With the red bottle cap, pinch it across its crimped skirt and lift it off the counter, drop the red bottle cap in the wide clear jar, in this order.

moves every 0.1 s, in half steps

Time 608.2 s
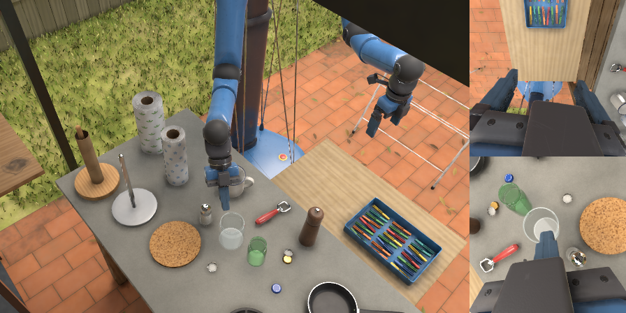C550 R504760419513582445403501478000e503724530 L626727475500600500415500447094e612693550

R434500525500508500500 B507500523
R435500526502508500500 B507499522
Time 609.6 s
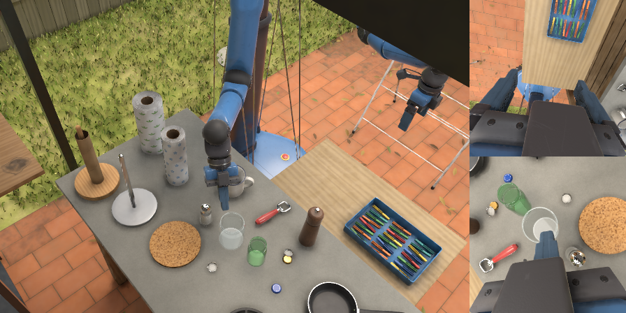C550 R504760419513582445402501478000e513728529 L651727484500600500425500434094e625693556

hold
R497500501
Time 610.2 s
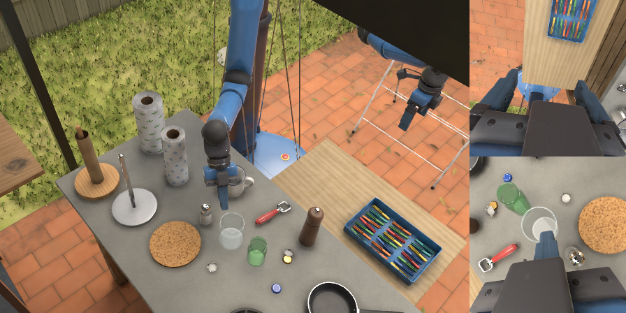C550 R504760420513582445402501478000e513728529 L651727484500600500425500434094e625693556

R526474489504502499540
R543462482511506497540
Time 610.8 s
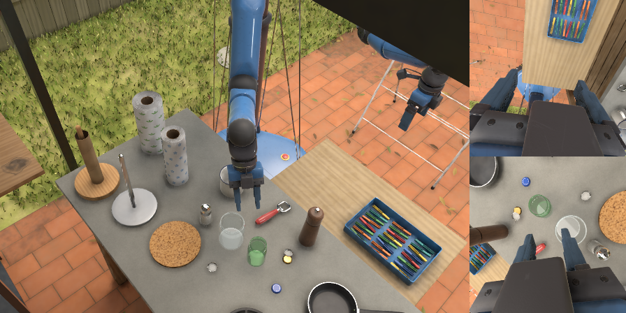C550 R522747413511592463401508490051e517721512 L651727484500600500425500434094e625693556

R564474478530516497500
R564478478530514497500
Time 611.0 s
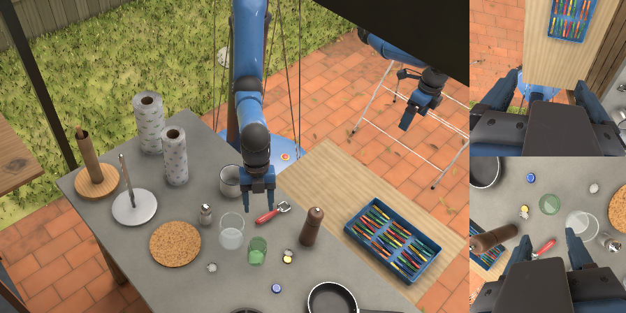C550 R529745410510596474401510498056e520716503 L651727484500600500425500434094e625693556

R566480477530516497500
R571482474530516499500
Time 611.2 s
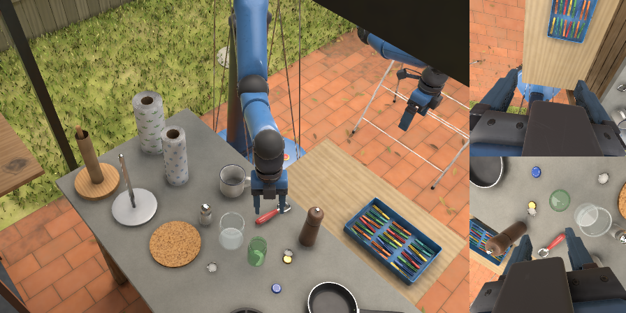C550 R537743407510598484401511505056e523709495 L651727484500600500425500434094e625693556

R574486473529516501500
R571490474525514502500
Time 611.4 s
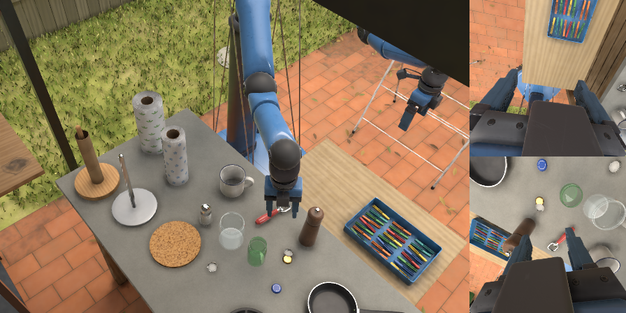C550 R545742404509599495401509512056e528700487 L651727484500600500425500434094e625693556

R566496477518512502500
R552500483513508500500
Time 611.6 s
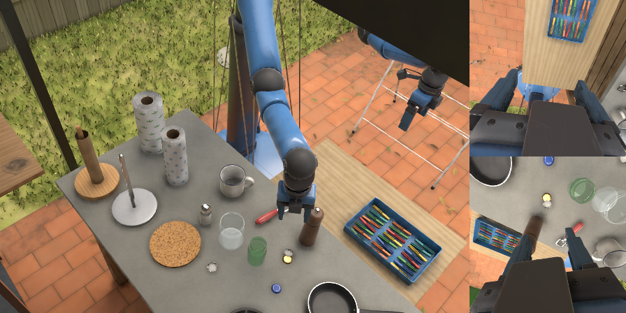C550 R552742401508600501402507517056e532691481 L651728484500600500425500434094e625693556

R533502489506504500500
R514502494
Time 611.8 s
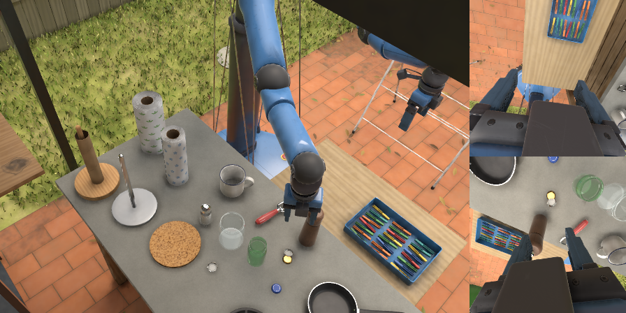C550 R555742400508600503402507518056e534686477 L651728484500600500425500434094e625693556

hold
hold
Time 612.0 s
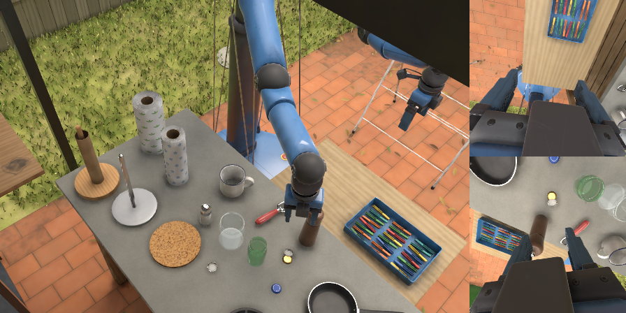C550 R555742400508600503402507518056e535685477 L651727484500600500425500434094e625693556

hold
hold
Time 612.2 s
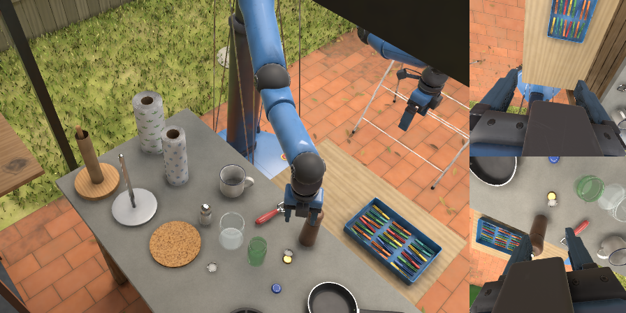C550 R555742400508600502402507518056e534685477 L651727484500600500425500434094e625693556

R500504500e500504500 L500506500e500506500
R500516500e501516498 L500516500e500518500
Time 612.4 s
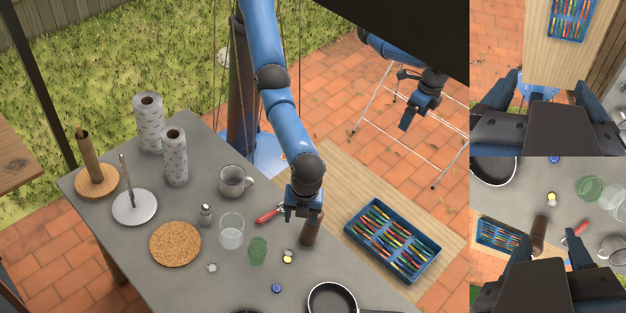C550 R555743400508600502402507518056e534685477 L651729484500600500425500434094e625693556

R499528502e500528500 L499528502e500530500
R500538500e500534500 L500538500e500536500
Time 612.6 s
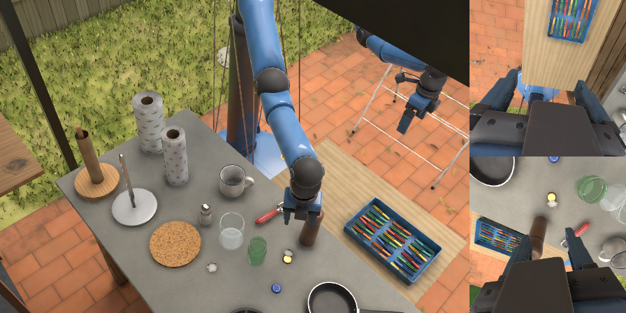C550 R555747400508600502402507518056e534689477 L651732484500600500425500434094e625696556

R500546500e501536498 L500548500e499540502
R500544500e500536500 L500544500e499540502
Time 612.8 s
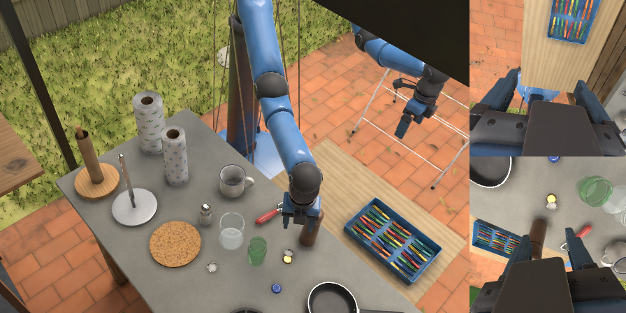C550 R555752400508600503402507518056e534693477 L651738484500600500425500434094e625701556

R500538500e500536500 L500538500e500538500
R500536500e500538500 L500536500e500538500
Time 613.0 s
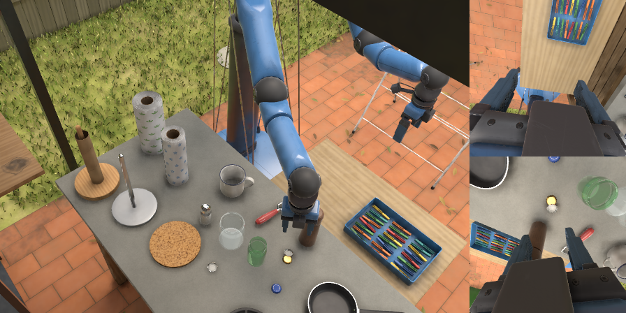C550 R555757400508600503402507518056e534697477 L651742484500600500425500434094e625705556

R499536502e500538500 L499538502e500540500
R499536502e500538500 L499536502e500538500
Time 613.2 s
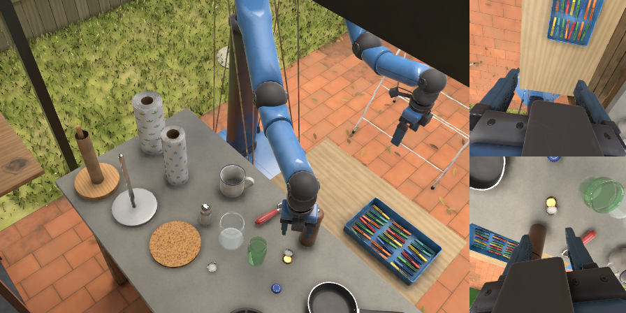C550 R555761400508600503402507518056e534701477 L651746484500600500425500434094e625709556

R500534500e500536500 L500534500e500536500
R500534500e501536498 L500534500e501536498
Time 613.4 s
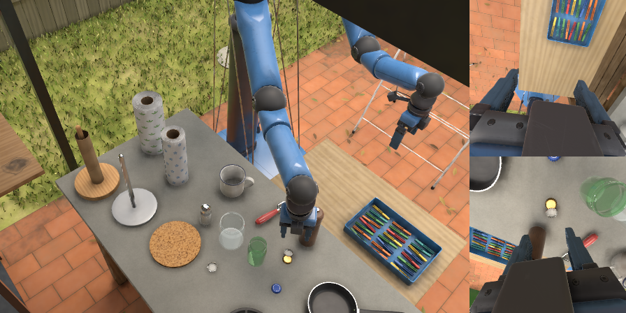C550 R555765400508600502402507518056e534705477 L651750484500600500425500434094e625713556

R500536500e501536498 L500536500e500538500
R500536500e500538500 L499534502e500538500
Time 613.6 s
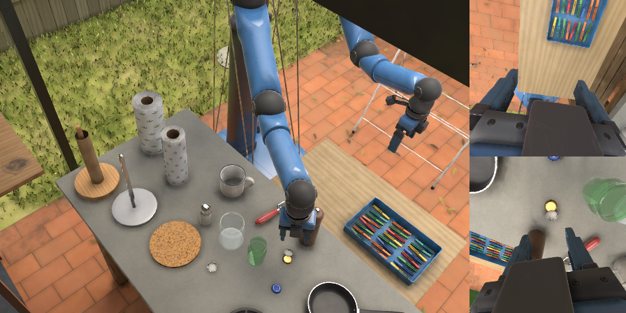C550 R555768400508600503402507518056e534709477 L651754484500600500425500434094e625717556

R500534500e500538500 L499536502e500538500
R499536502e500538500 L500536500e500538500
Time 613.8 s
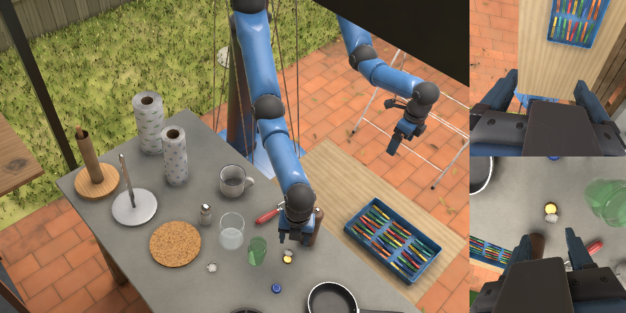C550 R555772400508600502402507518056e534713477 L651758484500600500425500434094e625722556

R499538502e500538500 L500538500e500538500
R500536500e500536500 L500536500e500538500
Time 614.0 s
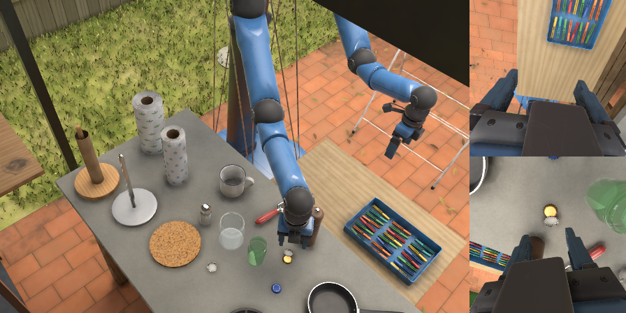C550 R555777400508600503402507518056e534718477 L651763484500600500425500434094e625726556

R500534500e501536498 L500536500e500538500
R500536500e500538500 L500536500e500538500
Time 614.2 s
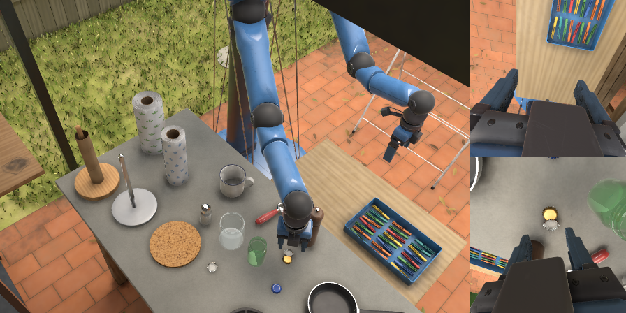C550 R555781400508600503402507518056e534722477 L651767484500600500425500434094e625730556

R499532502e500538500 L499532502e501538498
R499522502e500536500 L499522502e501534498
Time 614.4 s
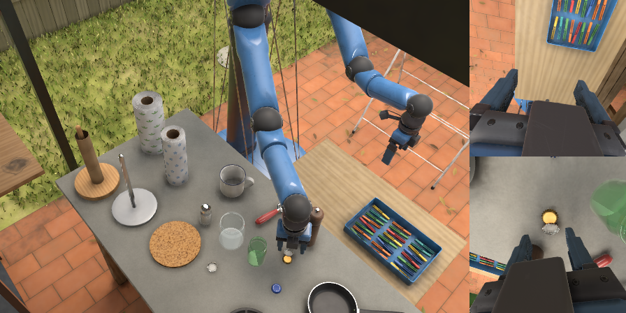C550 R555785400508600503402507518056e534726477 L651771484500600500425500434094e625734556

R500510500e501520498 L500510500e501518498
hold
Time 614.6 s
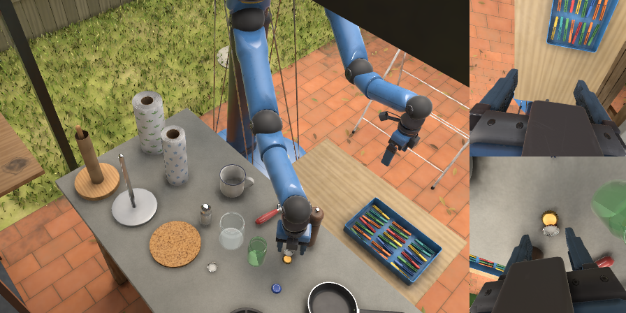C550 R555786400508600502402507518056e534729477 L651771484500600500425500434094e625737556

hold
hold
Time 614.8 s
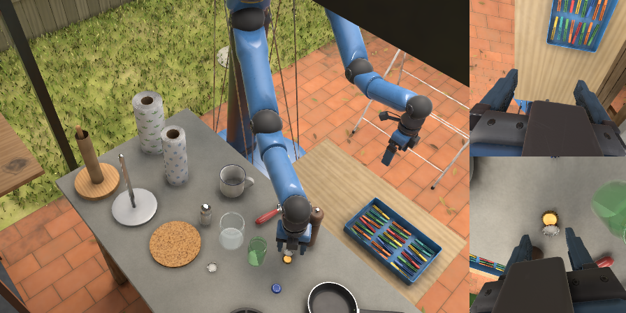C550 R555785400508600502402507518056e534729477 L651771484500600500425500434094e625736556

hold
R498512506500500500487
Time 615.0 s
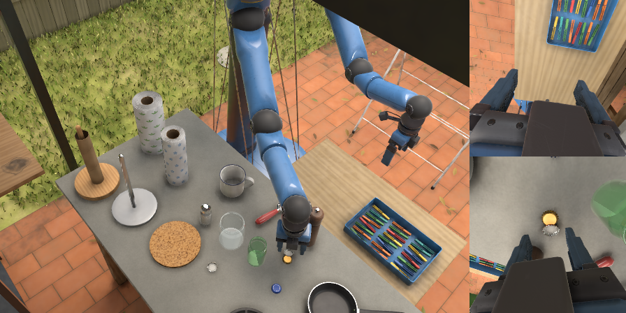C550 R555786400508600502402507518056e534729477 L651771484500600500425500434094e625736556

R497524510
R498528508
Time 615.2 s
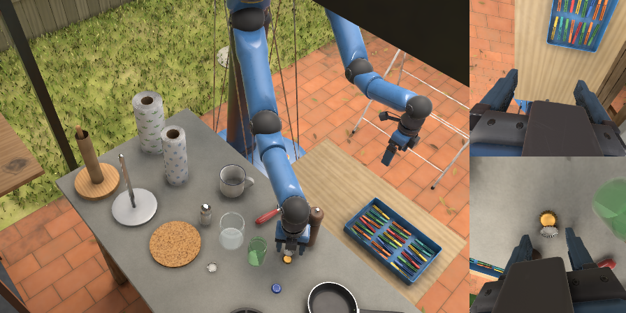C550 R555789401508600503402507518055e534731478 L651771484500600500425500434094e625736556

R498524506
R499518504
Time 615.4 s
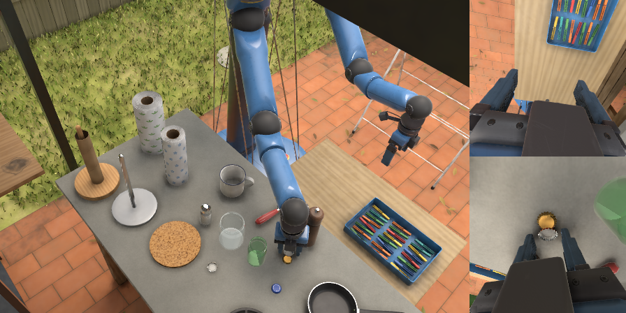C550 R555792402508600503402507518043e534732479 L651771484500600500425500434094e625736556

R499512502
R500506500
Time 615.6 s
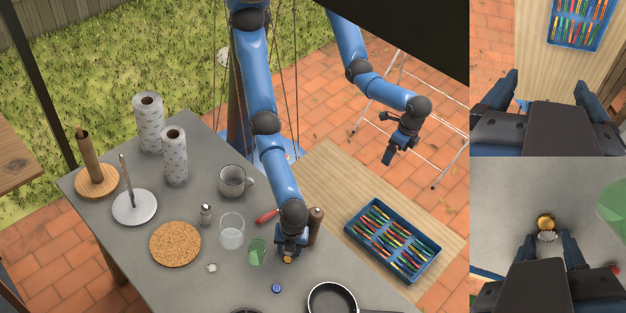C550 R555793402508600503402507518043e534732479 L651771484500600500425500434094e625736556

hold
hold
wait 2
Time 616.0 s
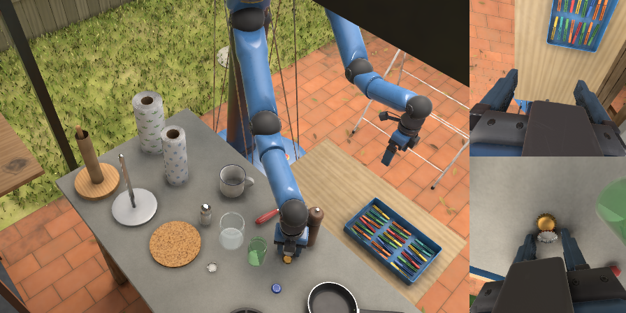C550 R555793402508600502402507518043e534732479 L651771484500600500425500434094e625736556

R500500500501500498460
R500500500501500498460
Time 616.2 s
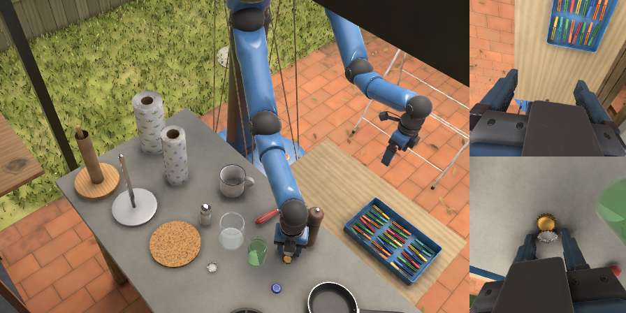C550 R555793402508600503402508518043e534732479 L651771484500600500425500434094e625736556

R500498500500500500460
R500500500500498500464
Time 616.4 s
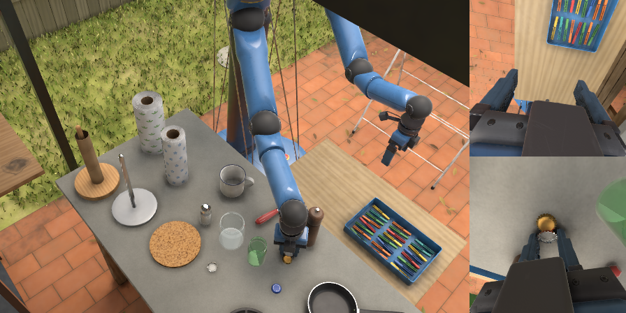C550 R555793402508600503402508518031e534731479 L651771484500600500425500434094e625736556

hold
R499498502500500500500
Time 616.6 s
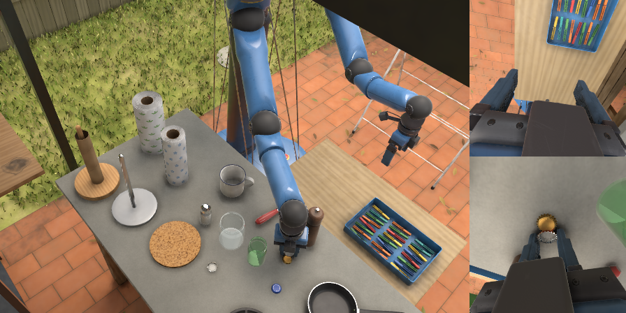C550 R555793402509600503402508517031e534731479 L651771484500600500425500434094e625736556

hold
R500500500
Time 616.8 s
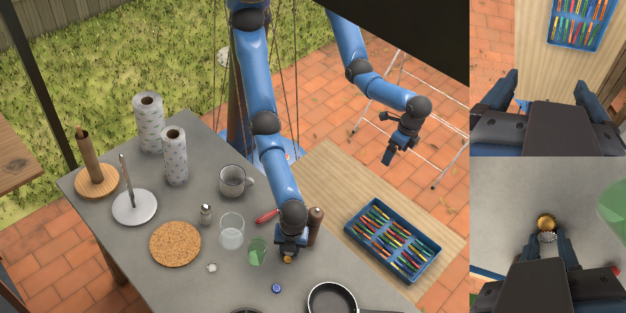C550 R555793402509600503402508518031e534732479 L651771484500600500425500434094e625736556

hold
hold
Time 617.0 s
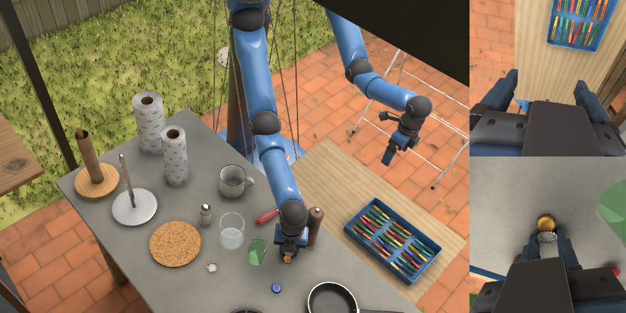C550 R555793402508600503402508518031e534731479 L651771484500600500425500434094e625736556

hold
R499488502
R497474501
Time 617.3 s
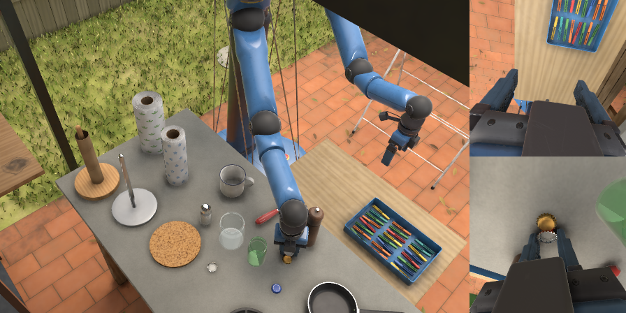C550 R555792402509600503402508518031e534732479 L651771484500600500425500434094e625736556

R495460503
R491446503496498501500
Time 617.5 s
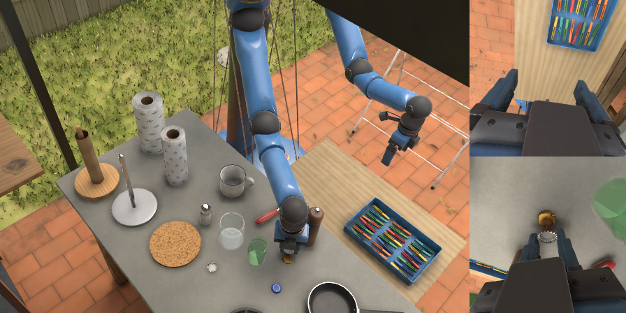C550 R554788402509600503402508518031e534732479 L651771484500600500425500434094e625736556

R480432504487494502500
R469422505480492502500
